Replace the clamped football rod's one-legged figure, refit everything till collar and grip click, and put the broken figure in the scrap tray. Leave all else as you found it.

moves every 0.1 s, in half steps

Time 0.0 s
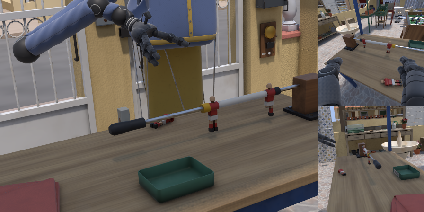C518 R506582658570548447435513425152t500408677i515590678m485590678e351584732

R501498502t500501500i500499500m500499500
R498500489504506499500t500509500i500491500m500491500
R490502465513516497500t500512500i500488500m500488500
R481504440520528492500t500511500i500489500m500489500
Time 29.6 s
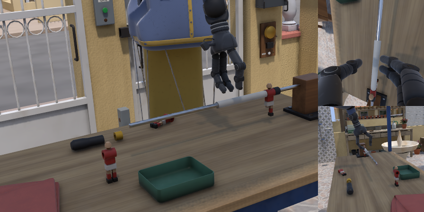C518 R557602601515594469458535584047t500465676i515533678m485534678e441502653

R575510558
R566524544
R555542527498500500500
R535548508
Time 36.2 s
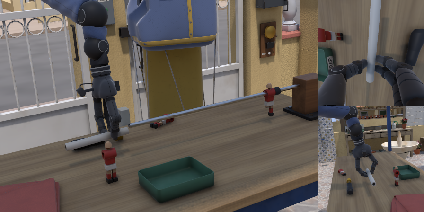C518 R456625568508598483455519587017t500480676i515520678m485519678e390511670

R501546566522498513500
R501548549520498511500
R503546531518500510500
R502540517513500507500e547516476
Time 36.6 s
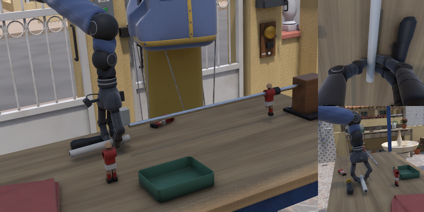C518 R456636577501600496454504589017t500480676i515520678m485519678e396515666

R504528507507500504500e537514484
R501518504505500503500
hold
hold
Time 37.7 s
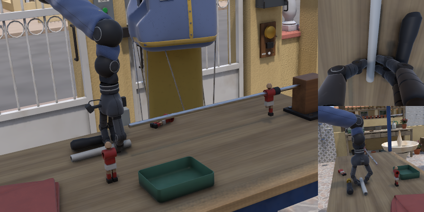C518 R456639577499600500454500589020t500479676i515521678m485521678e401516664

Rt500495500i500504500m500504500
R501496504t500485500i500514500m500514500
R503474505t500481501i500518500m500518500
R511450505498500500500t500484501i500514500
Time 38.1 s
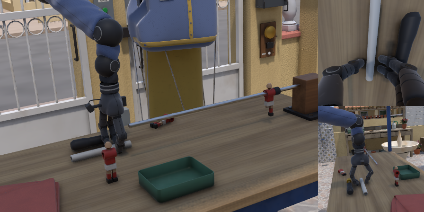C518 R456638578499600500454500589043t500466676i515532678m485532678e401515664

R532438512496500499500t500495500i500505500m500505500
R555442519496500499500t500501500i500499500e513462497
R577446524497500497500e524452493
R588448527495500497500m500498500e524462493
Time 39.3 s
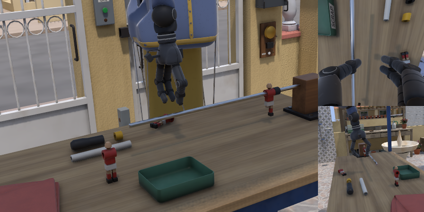C518 R506607592505599488455513588052t500462676i515536678m485536678e415496661

R599470535493500496500
R601474534495500497500
R603480534495500495500e559496485
R603486534493500494500e563494486
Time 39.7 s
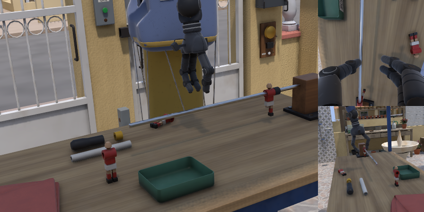C518 R531601600508598482455520587052t500462676i515536678m485536678e427494657

R601490534493500496500e563502486
R603494536495500497500e569508485
R603500536495500497500e575510487
R604504537493500496500e575512489
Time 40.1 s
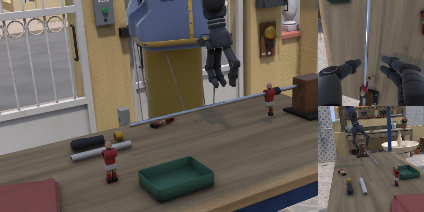C518 R553600607511597478456525586052t500462676i515536678m485536678e443493655

R604506538493500496500e576514491
R603506536493500496500e578514493
R599506533493500496500e577514495
R593508532495500495500e570514498
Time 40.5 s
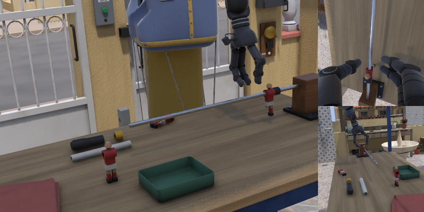C518 R575602614513595473457530585052t500462676i515536678m485536678e461495653

R577526524495500495500
R558544515493500496500
R534548504
R515544497497500497500
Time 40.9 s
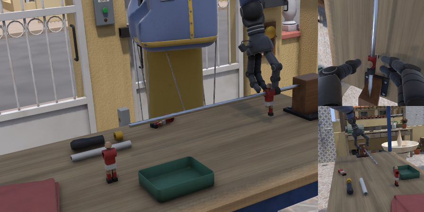C518 R589610617515594469458534584052t500462676i515536678m485536678e472501653

R504526499
hold
hold
hold
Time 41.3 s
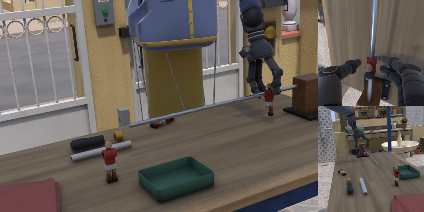C518 R589613616516594468458535584052t500462676i515536678m485536678e472503652

R501498502
hold
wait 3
Rt500503500i500496500m500497500
Rt500511500i500489500m500489500
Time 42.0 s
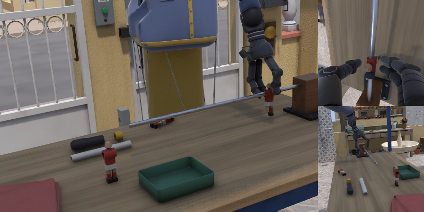C518 R589614616516593468458535584049t500464676i515535678m485535678e472504652

Rt500511500i500489500
Rt500511500i500489500m500489500
Rt500511500i500489500m500489500
Rt500501500i500499500m500499500
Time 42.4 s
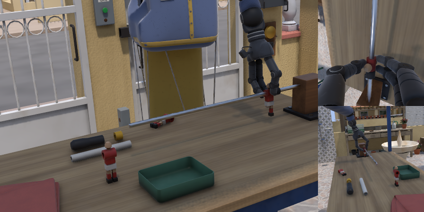C518 R589614616516594468458535584025t500476676i515523678m485523678e472504652

Rt500505498i500496499m500496499
Rt500512495i500491496m500491496
R498498500t500517493i500487495m500487495
R478498491t500515494m500487495
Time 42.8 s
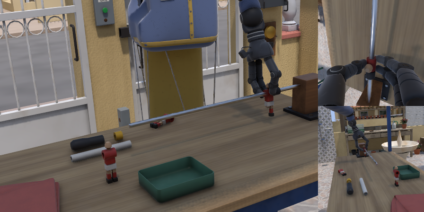C518 R588614616516594468458535584021t500479675i515522677m485522677e472504652

R454496477t500516494i500486495m500485495
R428496465
R413498457
R408498454e418500501
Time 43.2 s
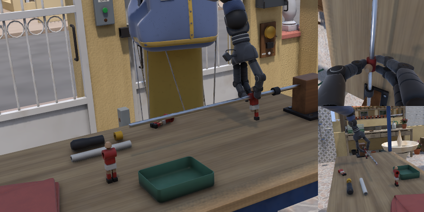C518 R572614607516593468458536584021t500479675i515522677m485522677e458504652

R408498454e417494505
R408496454
R406498456
R408498456
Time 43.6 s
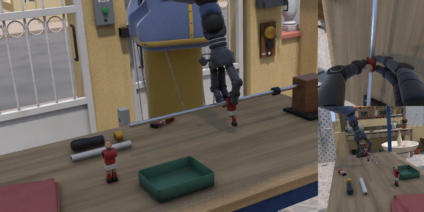C518 R551614597516593468458535584021t500479675i515522677m485522677e440503653

R408498454
R406496454
R406496454e432498517
R408496454
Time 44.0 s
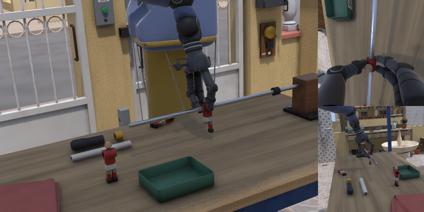C518 R532614587516594469458535584021t500479675i515522677m485522677e423503657

R408496454
R408498454
R408498454
R406496454e450502519
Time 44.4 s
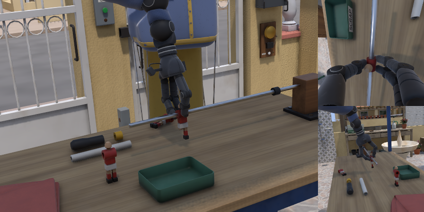C518 R508614575516594469458535584021t500479675i515522677m485522677e410504661

R408496454
R408496454
R408496454498500500500
R408496454
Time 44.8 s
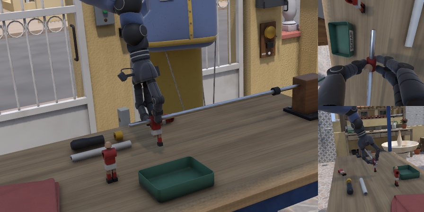C518 R487614565516593468458536584021t500479675i515522677m485522677e400504666

R406496456e470506514
R408496454e477506511
R412496455e484510507
R426496464e488506506
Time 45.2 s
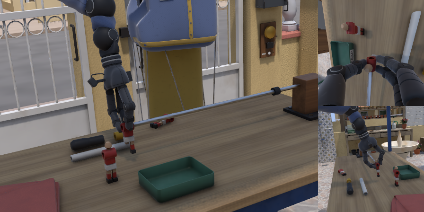C518 R469614555516594469458535584021t500479675i515522677m485522677e394505669

R446496475
R472496487
R494496499
hold
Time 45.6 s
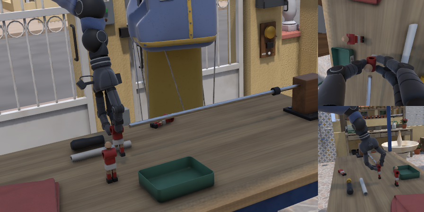C518 R461614552516593468458536583021t500479675i515522677m485522677e392505670

hold
R513484487496500509500
R526474469492500519500
R546468451490500526500
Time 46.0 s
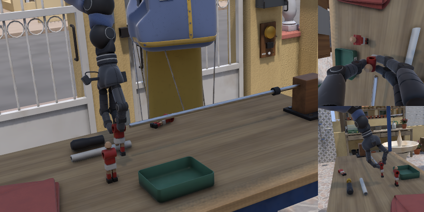C518 R464611547508593465455535582021t500479675i515522677m485522677e398502667

R559470442487502530500
R561478448486502534500
R557488460486502536500
R557496466484502535500
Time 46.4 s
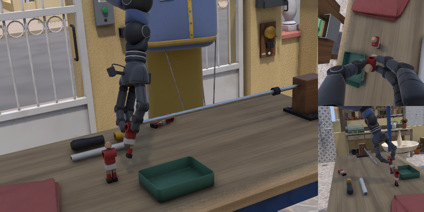C518 R476607535485589456448531579021t500479675i515522677m485522677e423498658

R561502469484502535500
R569508467484502535500
R578512465484502535500e655562476
R580514465484502535500e656590483
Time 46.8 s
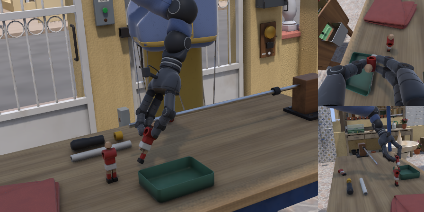C518 R491609527464577447441525577021t500479675i515522677m485522677e453504652

R576516466484502535500e657602495
R573514468484502533500e663606507
R568512471486502532500e666612520
R558512479487500528500
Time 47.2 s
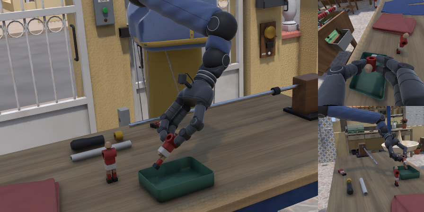C518 R505612519447562442437518576021t500479675i515522677m485522677e485524653

R544510486489500522500
R527502492491500512500
R512498503
hold
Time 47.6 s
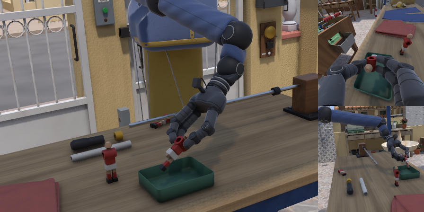C518 R509613517443555440436517575021t500479675i515522677m485522677e502534658

hold
R501498504500500502500
hold
R503496507
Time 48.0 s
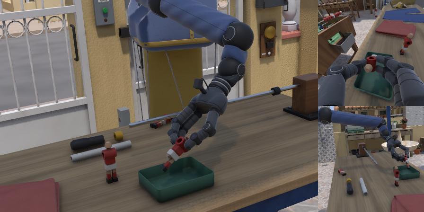C518 R510614516442555440436516575021t500479675i515522677m485522677e505535659

hold
hold
R496510507
R496532507
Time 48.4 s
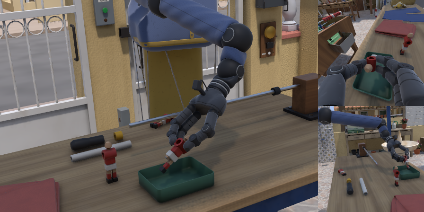C518 R509616516442555440436516575021t500479675i515522677m485522677e504536659

R496544507e516550510
R496544507e508552510
R494534507e510544511
R496524507
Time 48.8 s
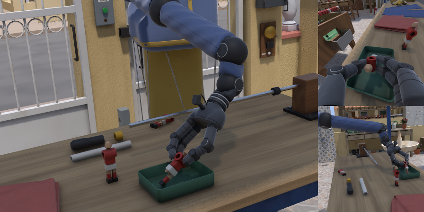C518 R508626517442555440436516576021t500479675i515522677m485522677e504544660

R499508506
hold
hold
Rt500514495i500487496m500487496
R500494508t500506498i500494498m500494498e496508499
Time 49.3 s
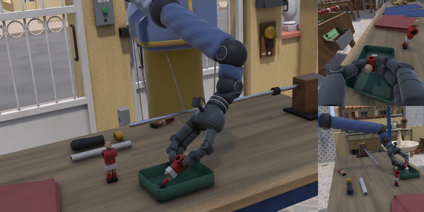C518 R508627516442555440436516575021t500479675i515521677m485522677e505545660

Rt500499500i500501500m500501500e496508499
Rt500498500i500502500m500502500
Rt500498500i500503500m500503500
Rt500497500i500504500m500504500
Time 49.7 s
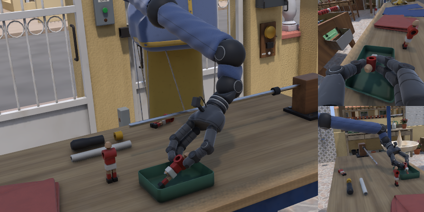C518 R508626517442555440436516575026t500476676i515524677m485524678e502545659

Rt500490500i500510500m500509500
R500492508t500485500i500514500m500513500
R501470513t500487501
R503446521502498499500i500507501m500507501
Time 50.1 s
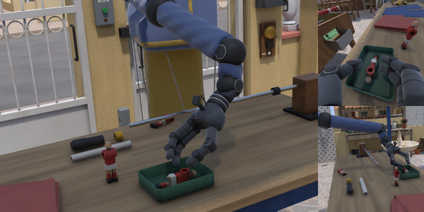C518 R509624518442555439436516575050t500463676i515536677m485535678e500542658

R499434541508498494500m500503500
R496436563512500491500m500502500
R492444580515500487500
R491454590520498484500e405438484
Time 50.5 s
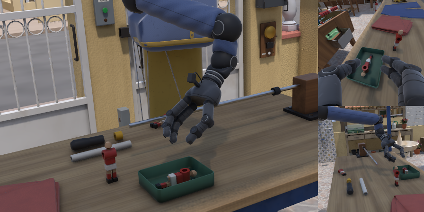C518 R508612530447562442435515575056t500460677i515539678m485539678e478527652

R488460598522498485500e414424492
R488460604522498485500e427410497
R488466606524498485500e431412505
R485474609524498485500e432416511
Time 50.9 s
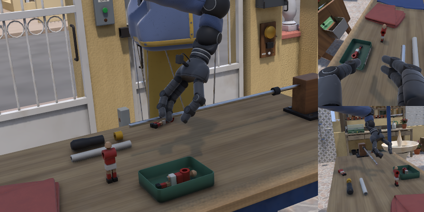C518 R506605551457575450434512574056t500460677i515539678m485539678e457508651

R485474607524498483500e435408516
R486486612526498484500e444410520
R487496610526498484500e449416523
R487506608524498483500e446438522
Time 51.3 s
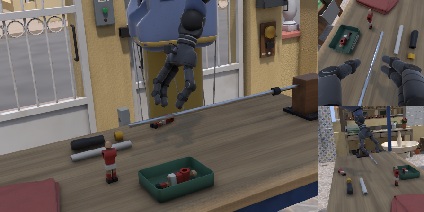C518 R503603575468587462433508574056t500460677i515539678m485539678e443487656

R488518606525498481500e430478517
R486528606527498482500e419510512
R485536601524498483500e420528510
R487540600523496483500e424534511
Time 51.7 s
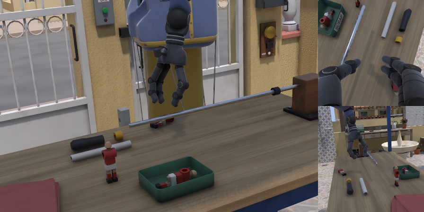C518 R500609598481595476433505574056t500460677i515539678m485539678e427485660

R490544598523496483500e423538513
R490544596522496485500e429542512
R490546596522496485500e433544513
R491546592522498485500
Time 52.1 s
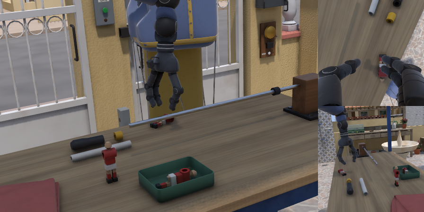C518 R498620619493599490430502572056t500460677i515539678m485539678e411492663

R491534574517498488500
R494524552512498491500
R497512530
R501504513505500497500
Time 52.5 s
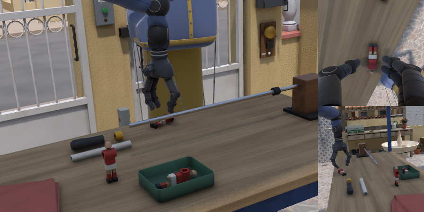C518 R496626631499600499430500571056t500460677i515539678m485539678e403498665

R503498503502500499500
hold
hold
R501498502
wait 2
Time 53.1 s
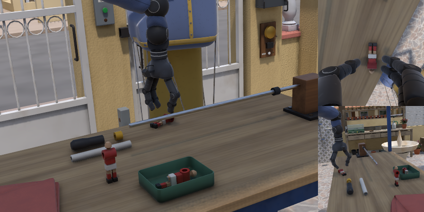C518 R496626631500600500430500571056t500460677i515539678m485539678e403498665

R496514501500496500500t500503500i500496500m500497500
R492532500500494500500t500503499i500497499m500498500
R492546500500494500500t500510498i500493498m500493499
R494546501t500502500i500498500m500499500e503526495
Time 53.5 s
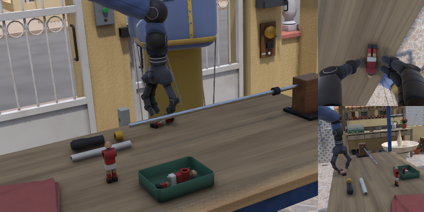C518 R495632631500600500428500569052t500463676i515536678m485537678e402502665

R498536501t500508499i500493499m500494499
R502522500t500497501i500502501m500500501
R501510502
hold
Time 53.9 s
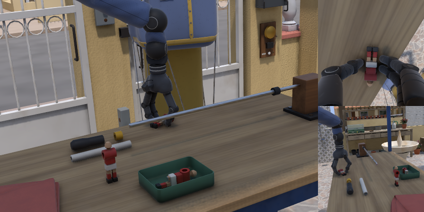C518 R494639630500600500427500568044t500467676i515533678m485534678e403505664

Rt500496501m500501500
Rm500501500
Rt500503500i500497500m500496500
R501498502t500511500i500488500m500488500
Rt500512500m500488500
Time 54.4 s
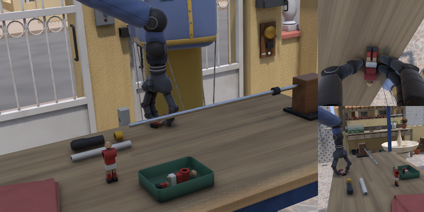C518 R494639630500600500427500568041t500467677i515531678m485531678e403505664

R501496502t500512500i500488500m500488500
Rt500502500i500499500m500499500
Rt500506498i500496499m500495498
Rt500513494i500491496m500489495
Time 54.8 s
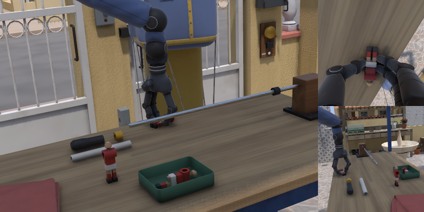C518 R494639630500600500427500568026t500475677i515524678m485524678e403505664

R501498502t500518493i500486495m500485495
R500494502t500517493m500486495
R499472498498502500500t500518493i500486495m500485495
R494452492498508500500
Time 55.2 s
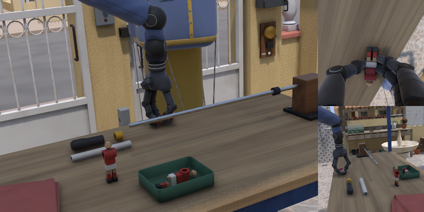C518 R494637630500600500427500569023t500477676i515522677m485522678e402504664

R487454485499516498500
R481468475499526496500
R468478460498538491500
R457480445496546489500
